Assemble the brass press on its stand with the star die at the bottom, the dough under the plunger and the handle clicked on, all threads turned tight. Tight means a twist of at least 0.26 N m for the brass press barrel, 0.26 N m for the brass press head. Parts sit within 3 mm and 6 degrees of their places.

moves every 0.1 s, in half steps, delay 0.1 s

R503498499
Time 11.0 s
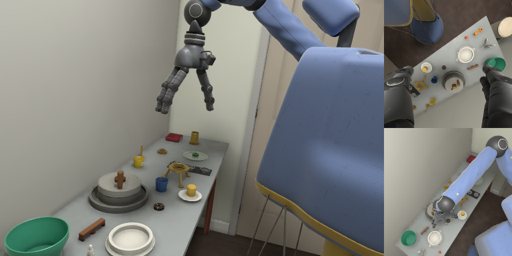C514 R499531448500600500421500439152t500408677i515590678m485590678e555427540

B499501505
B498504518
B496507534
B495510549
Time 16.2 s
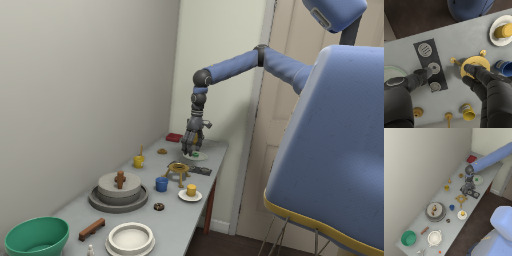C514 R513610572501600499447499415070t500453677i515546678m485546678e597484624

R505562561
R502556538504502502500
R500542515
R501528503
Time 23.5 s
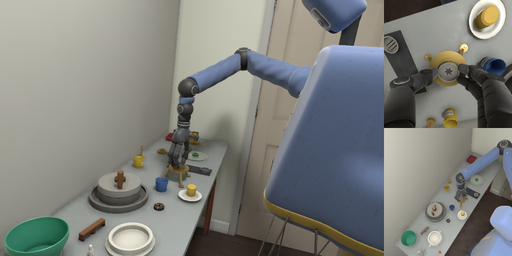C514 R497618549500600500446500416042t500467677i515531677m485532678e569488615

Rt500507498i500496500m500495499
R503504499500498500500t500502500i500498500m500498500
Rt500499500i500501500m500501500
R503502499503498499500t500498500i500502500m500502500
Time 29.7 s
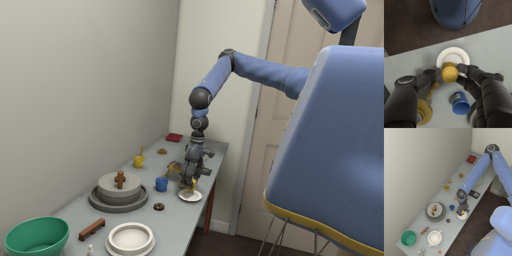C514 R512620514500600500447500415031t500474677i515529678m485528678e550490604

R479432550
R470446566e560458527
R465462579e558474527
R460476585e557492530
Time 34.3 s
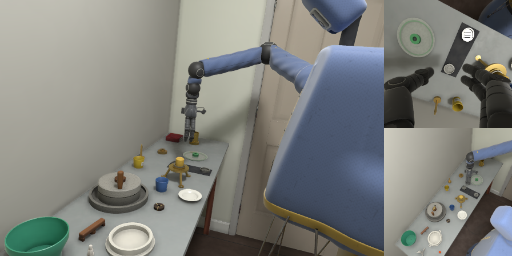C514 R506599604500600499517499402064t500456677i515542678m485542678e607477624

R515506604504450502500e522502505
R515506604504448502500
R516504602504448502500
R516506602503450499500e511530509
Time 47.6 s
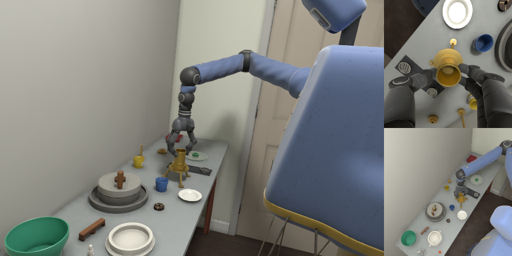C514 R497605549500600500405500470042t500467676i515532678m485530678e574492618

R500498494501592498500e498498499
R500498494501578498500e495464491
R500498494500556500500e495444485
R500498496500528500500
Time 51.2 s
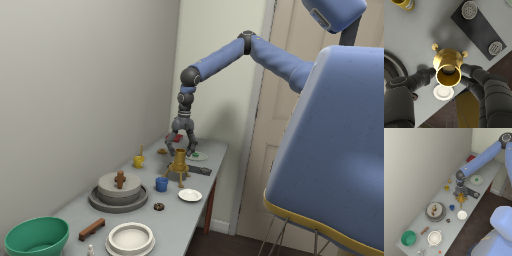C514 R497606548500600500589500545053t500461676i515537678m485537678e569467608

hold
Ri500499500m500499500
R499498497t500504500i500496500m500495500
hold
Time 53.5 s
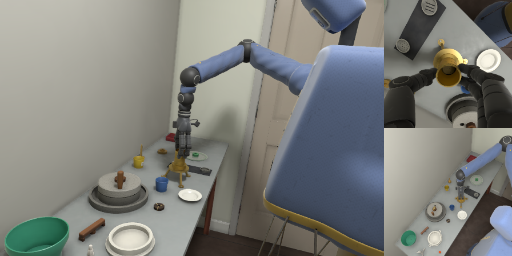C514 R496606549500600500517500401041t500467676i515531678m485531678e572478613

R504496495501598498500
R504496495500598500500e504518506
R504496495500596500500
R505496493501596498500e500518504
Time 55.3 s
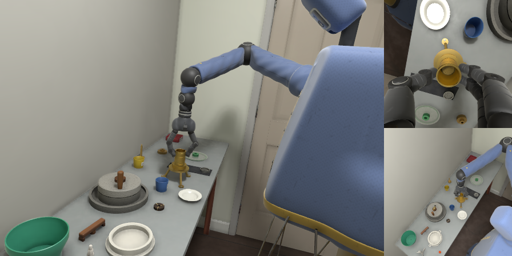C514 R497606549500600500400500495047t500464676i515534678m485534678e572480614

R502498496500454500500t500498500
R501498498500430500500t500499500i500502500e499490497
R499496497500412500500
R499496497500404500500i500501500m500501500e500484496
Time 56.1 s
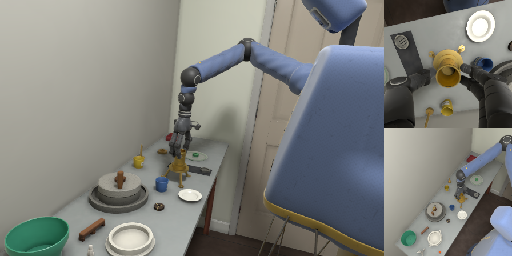C514 R497606549500600500468500405052t500462676i515537678m485536677e571475612

R499498497500404500500m500501500
R499496497500404500500m500501501e497484492
R499496497499404502500t500499500
R500496496499404502500e499484493
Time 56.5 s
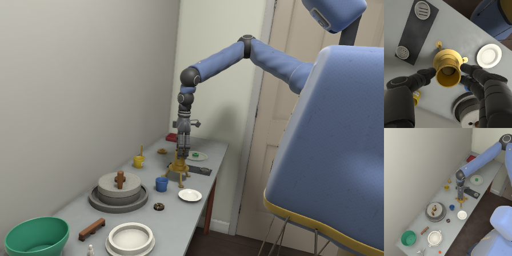C514 R496606549500600500538500408053t500462677i515537678m485537678e571471610

R502498496502402501500
R500496496502402501500e495484491
R499498497500404500500
R501498498500404500500e499484493
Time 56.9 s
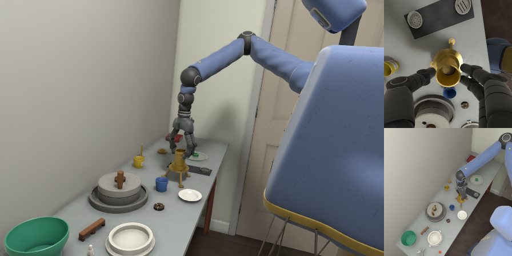C514 R497606549500600500585500448054t500461677i515537678m485538678e570468608

R502498496499404502500
R502496494499402502500e498482490
R500496496500410500500e500500500
R500496496500426500500e504524512
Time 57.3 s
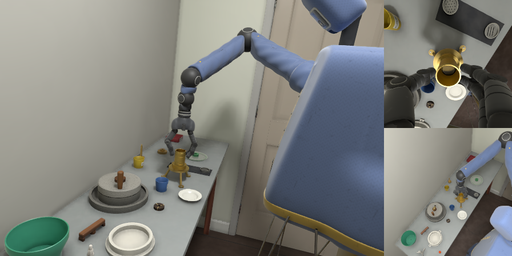C514 R496606548500600500599500516054t500461677i515537678m485538678e569464606

R501500498500448500500
R501498498500474500500
hold
R502496496
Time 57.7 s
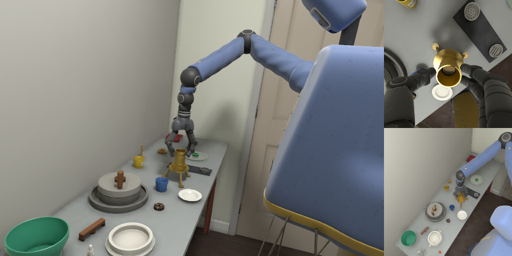C514 R496606548500600500589500546054t500461677i515537678m485538678e569466607

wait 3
R501498498
hold
R501498498
hold
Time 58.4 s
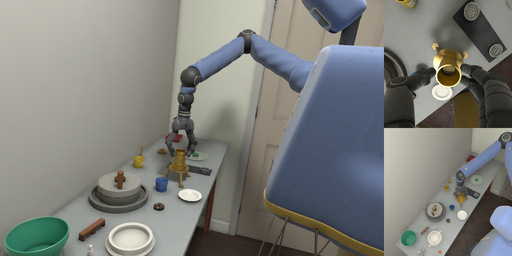C514 R497606548500600500589500546054t500461677i515537678m485538678e569466608

hold
Rt500503500i500497500m500496500
Rt500505500i500495500m500494500
hold
Rt500505500i500495500m500494500
Rt500499500i500500501m500499500
Rt500511497i500493498m500492497
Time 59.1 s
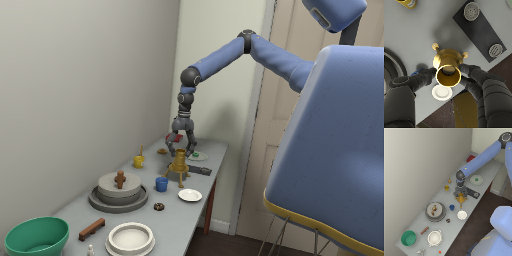C514 R497606549500600500589500546045t500465677i515533678m485532678e569466608

Rt500523492i500483495m500483494
Rt500533488i500475492m500475492
R502496496500504500500
R501496498500524500500t500531488m500475492
R503496499500548500500
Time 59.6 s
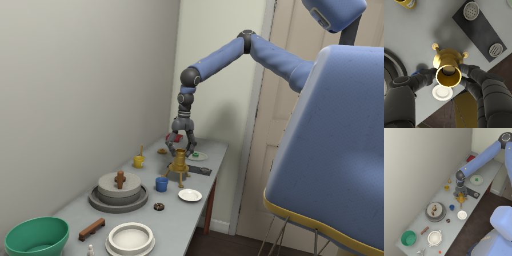C514 R496606548500600500592500540041t500467676i515531677m485531678e569467608

R503496499500572500500
R501496498500588500500e505518509
R503496499502596501500
R503496499503600499500
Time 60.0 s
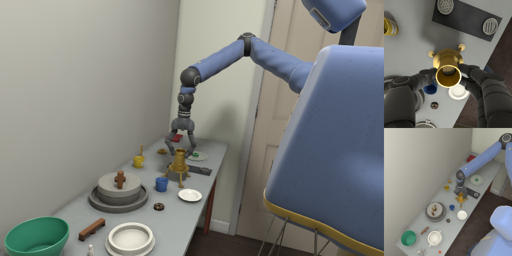C514 R496606549500600500598500480041t500467676i515531677m485531678e570470610

R503496499501598498500e504522510
R503496499500598500500
R503496499500598500500e510520513
R504496500500598500500
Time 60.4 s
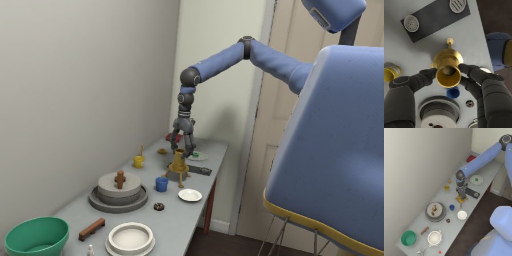C514 R496606549500600500560500420041t500467676i515531678m485531678e571474612

R505496498501598498500e505520509
R505496498501598498500
R505496498500598500500e504518506
R505496498500598500500
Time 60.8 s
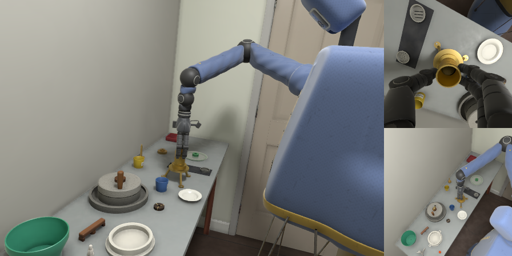C514 R497606549500600500493500400041t500467676i515531678m485531678e572478613

R505496498500598500500
R503496497501598498500e503520508
R504496495501596498500
R504496495501596498500e502516505
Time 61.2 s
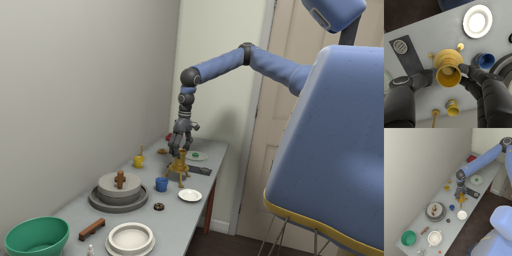C514 R497606549500600500429500430041t500467676i515531678m485531678e573482615

R504496495500586500500
R504496495500570500500
R504496495501556498500e502510505
R504496495501544498500
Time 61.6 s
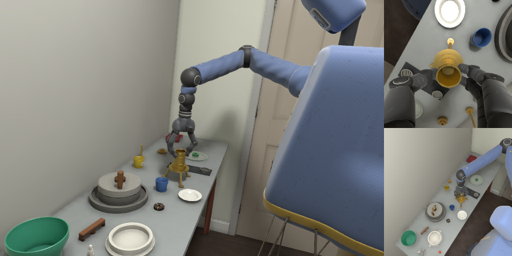C514 R497606549500600500403500476041t500467676i515531678m485531678e573484616

R502496494501536498500
R503496497500530500500
R502496496500522500500
hold
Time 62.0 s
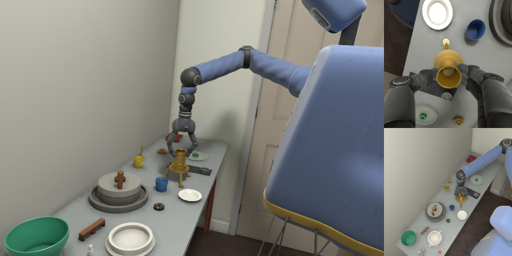C514 R497606548499600500400499494041t500468676i515530678m485533678e573485616

Rm500471491
hold
Rt500525491i500481494m500475493
Rt500511497i500492498m500489498
Rt500499500i500501500m500501500
R502496501500502500500t500498500i500502500m500502500
Rt500497500i500503500m500502500
R502490501t500497500i500503500m500503500e502486496
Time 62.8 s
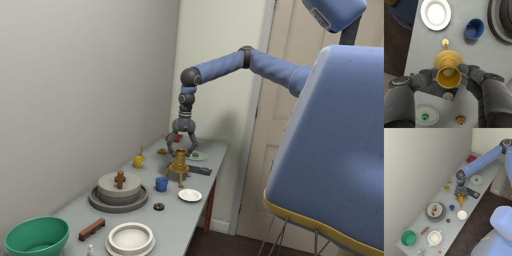C514 R497606548500600500400500495046t500466676i515533678m485536678e573485616

R500480500t500489501i500512500m500509500e501468492
R498464506t500488501i500515500m500511500e507450488
R496452516m500508500e516452492
R488452534500496500500i500505500
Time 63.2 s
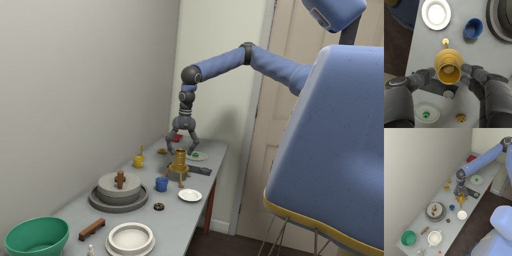C514 R497601550500600500400500496067t500455677i515545678m485544679e575476614

R481464555500490500500
R475488576500478500500
R468506591500466500500i500499500e521508511
R469522595501458498500i500499500e508508506
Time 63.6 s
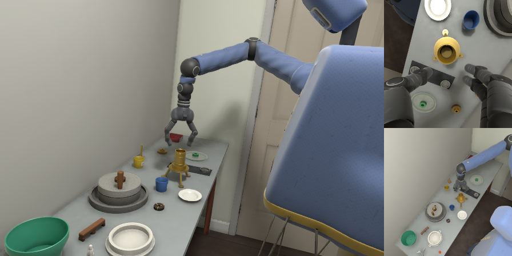C514 R494596561500600500401500488072t500453677i515548678m485546678e580474615

R467528595502452501500e506516507
R469532593502450501500e505534513
R471534596502448501500e502534512
R471534596501450503500e494522504
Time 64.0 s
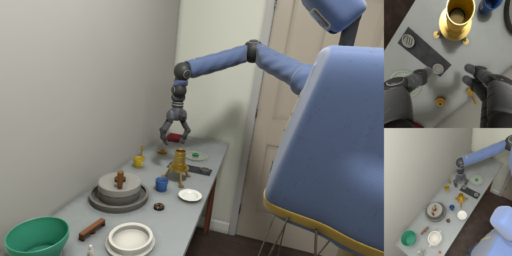C514 R486603584501600499413500451072t500453677i515547678m485546678e581479618

R469534595503450503500
R467534595504448502500
R467534595504448502500
R467534595501450503500e478544501
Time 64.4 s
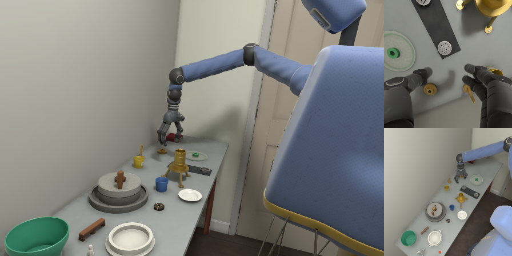C514 R479611606501600499437500422072t500453677i515547678m485546678e577482617

R471534596501450503500e479556504
R471536594504456502500e470552498
R469534589504464502500e460548492
R473534573504476502500e466556494
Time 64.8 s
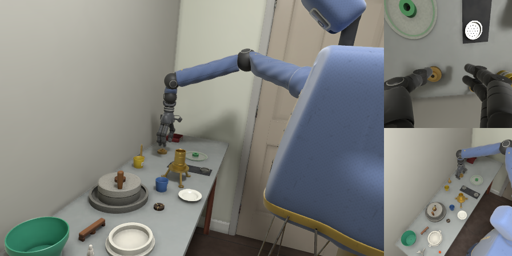C514 R472619626501600499467499406072t500453677i515547678m485546678e572492617

R481536555
R489532530502496501500
R495522513
R500512500
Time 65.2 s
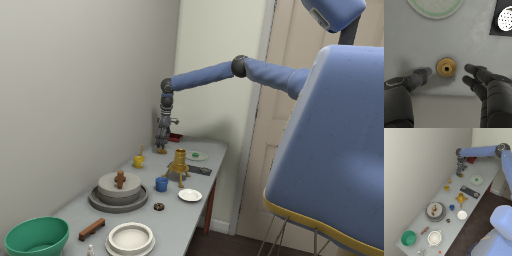C514 R469626637501600499475499403072t500453677i515547678m485546678e568498616

R502502496
hold
hold
hold
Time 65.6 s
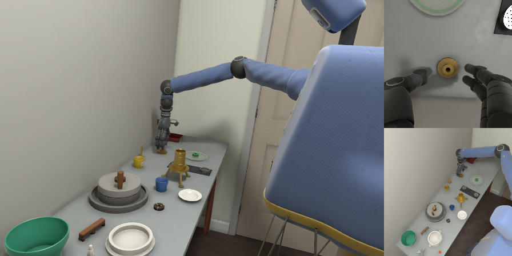C514 R469628638500600500475500403072t500453677i515547678m485546678e568499616

hold
hold
R500496496
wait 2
R501496498
hold
R501498498
R501504498
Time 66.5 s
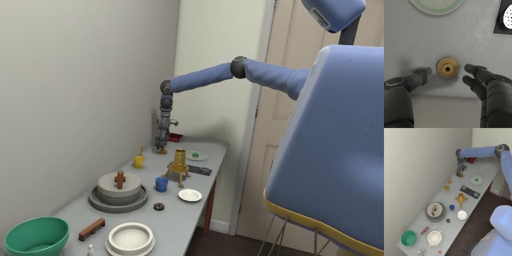C514 R468627637500600500475500403072t500453677i515547678m485546678e568499616

R500512500
R500522500
R500528500
R501528498
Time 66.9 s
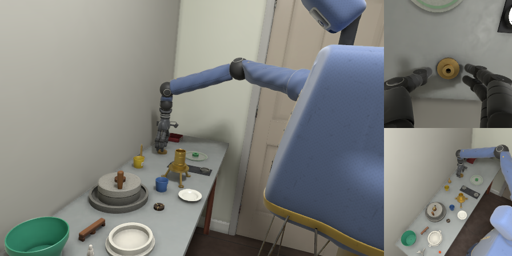C514 R468632638501600500475500403072t500453677i515547678m485546678e566502615

R502522496
R502514496
R502506496
hold
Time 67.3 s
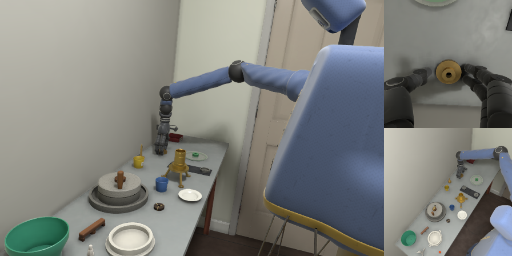C514 R468636638500600500475500403072t500453677i515547678m485546678e566505615

R502500496
Rm500501500
hold
R501498498502500501500t500505500i500495500m500495500
R503498499502500505500
R503498497502502505500t500505500
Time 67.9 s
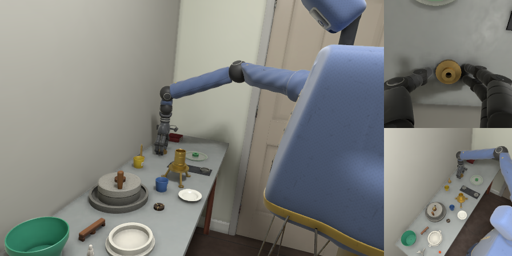C514 R468636638499600500475500403066t500456677i515545678m485543678e568505616

R503498499503502503500t500505500i500495500m500495500
R499500497t500505500i500495500m500495500
Rt500505500i500495500m500495500
Rt500505500i500495500m500495500
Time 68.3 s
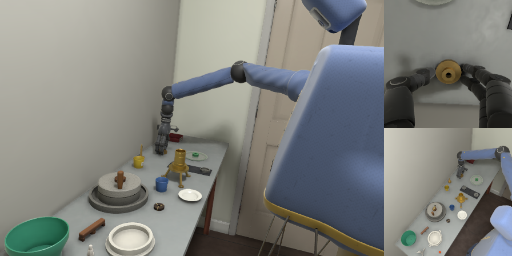C514 R468636638497600501474500403058t500460677i515543678m485539678e569505617

Rt500501500i500495500m500495500
Ri500495500m500499500
R501496498i500495500
R501488498i500495500
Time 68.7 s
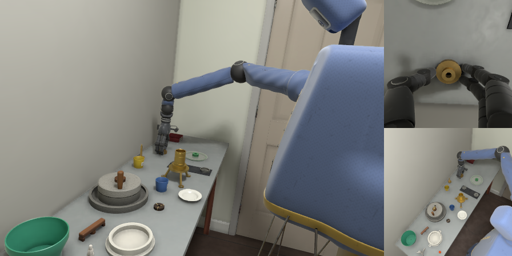C514 R468636638497600501474500403054t500461677i515539678m485537679e569505617

R500472496i500495500
R496450490501498503500t500504499i500498500m500497499
R489432480t500517496i500489498m500487497e500466496
R477422467t500528491i500481495m500478494
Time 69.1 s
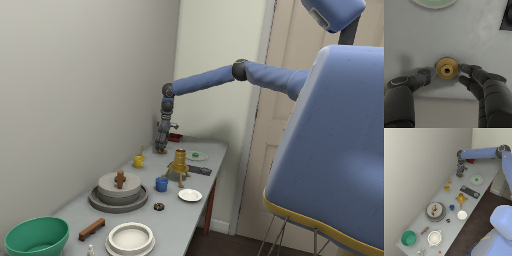C514 R468630637496600501475500403050t500463677i515535678m485535678e570502617

R464424452500502500500t500503500i500495500m500496500
R452434439t500498503i500498501m500500502
R447446430t500495505i500501503m500502503
R440456425t500500502e443484465
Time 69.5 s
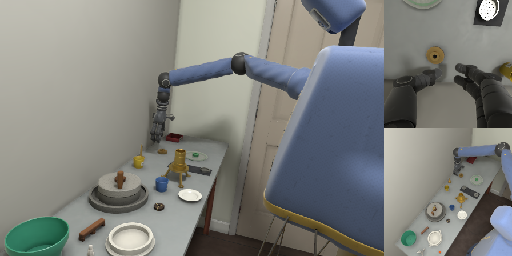C514 R458614625495600501474500403029t500474676i515526678m485526678e565493613

R441464423t500503501i500496501m500496501e440484462
R443470424t500504500i500495500m500496500
R449478431t500505500i500494500m500496500
R458494445t500505500i500494500m500495500
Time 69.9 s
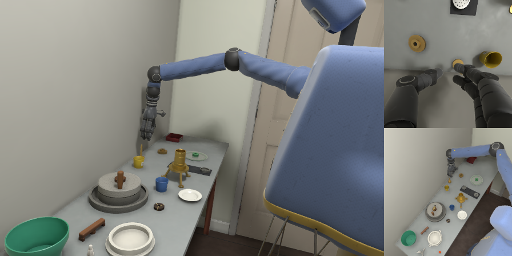C514 R445608609496600501474500403020t500479677i515521678m485521678e554490606

R471508462t500505500i500495500m500495500
R487518479t500505500i500494500m500495500
R498516490t500505500i500494500m500495500
Rt500505500i500494500m500495500
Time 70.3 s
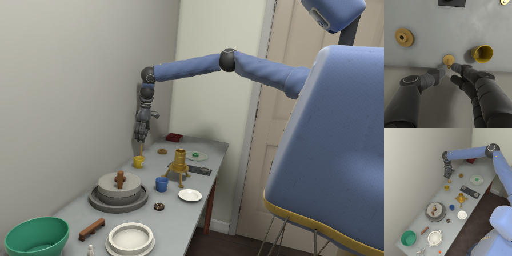C514 R441612604496600501474500403008t500485677i515514678m485516678e549492603

Rt500505500i500494500m500495500
Rt500505500i500494500m500495500
Rt500504500m500495500
Rt500492500i500508500m500506500
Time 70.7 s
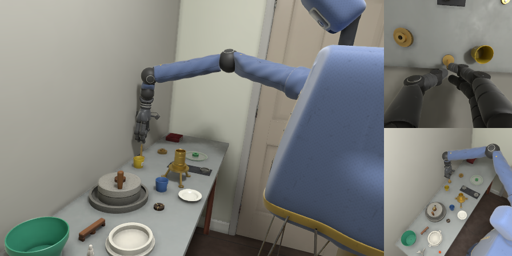C514 R441612604496600501474500403000t500490677i515508679m485510678e549492603

Rt500486500i500515500m500513500
hold
Rt500492500i500509500m500508500
hold
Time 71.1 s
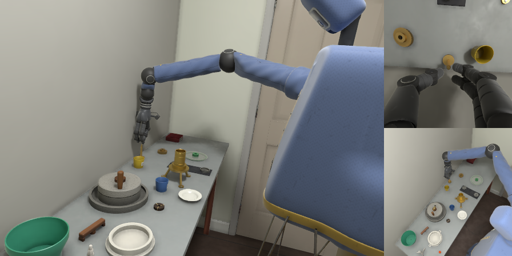C514 R441612604496600501474500403022t500477677i515521678m485522678e549492603

hold
R502500496
R505504493
R508512492
R509524493
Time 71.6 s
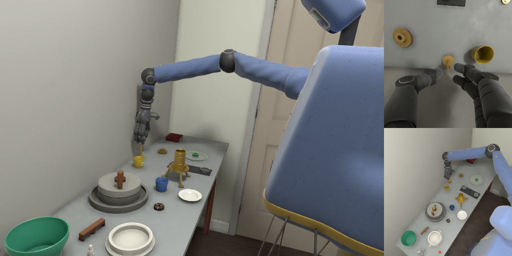C514 R442612604496600501474500403024t500476677i515523678m485522678e549493604

R507534494
R504536495
R502530496
R501518498e493516497
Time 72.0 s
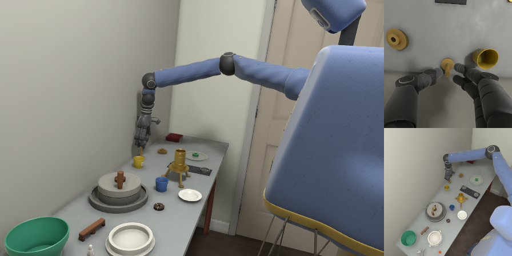C514 R443620603496600501474500403024t500476677i515523678m485522678e549498604

R502508496e492506494
R502502496
hold
hold
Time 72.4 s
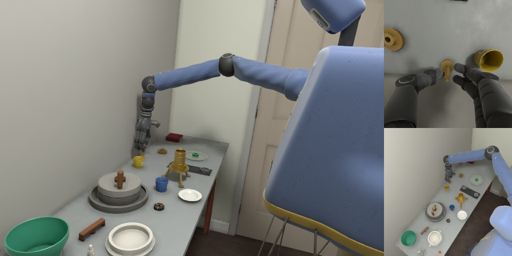C514 R443623603496600501474500403024t500476677i515523678m485522678e549498604

Rt500505500i500494500m500495500
hold
Rt500505500i500494500m500495500
Rt500505500i500494500m500495500
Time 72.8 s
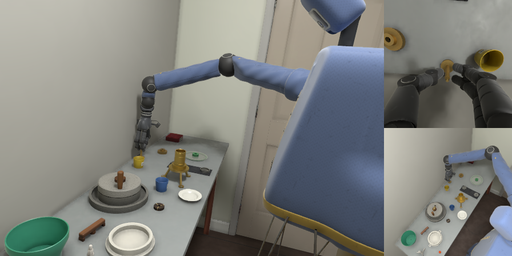C514 R443623603496600501474500403015t500480677i515518678m485518678e549498604

Rt500505500i500494500m500495500
Rt500505500i500494500m500495500
Rt500505500i500494500m500495500
Rt500499500i500494500m500495500
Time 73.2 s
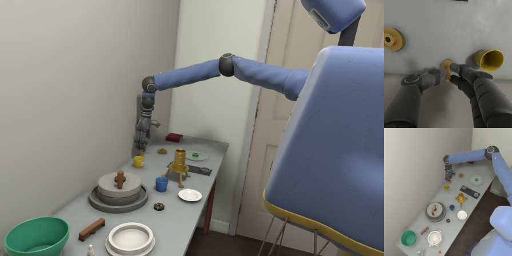C514 R443623603496600501474500403005t500485677i515512679m485514678e549498604

Rt500503499i500498499m500498499
Rt500506497i500497497m500495497
Rt500511495i500495496m500494496
Rm500493497
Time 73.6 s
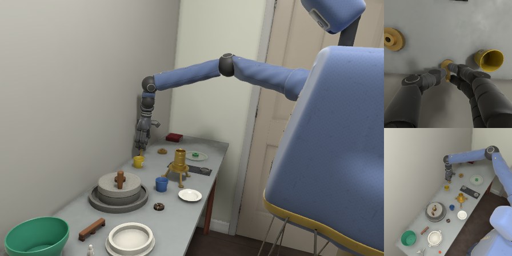C514 R443623603496600501474500403000t500487676i515506676m485513678e549498604

R501492498t500508497m500492497
R502486496i500498500m500491497
R508476497
R520462498
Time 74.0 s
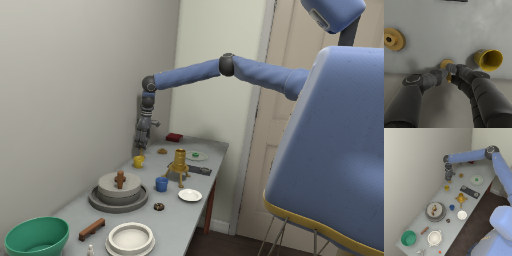C514 R443621603496600501474500403000t500489676i515504675m485514678e550497604

R540454497
R560456497
R568466498
R564484498
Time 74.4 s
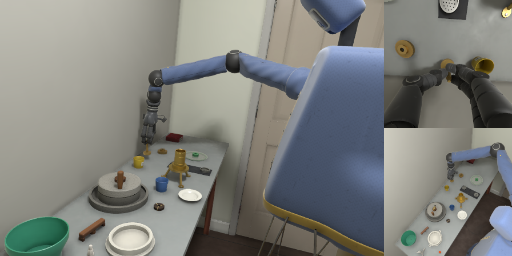C514 R453613603495600502474500403000t500489676i515503675m485514678e558492609

R551504498
R536522498e521510513
R520532498m500489496
R510526498
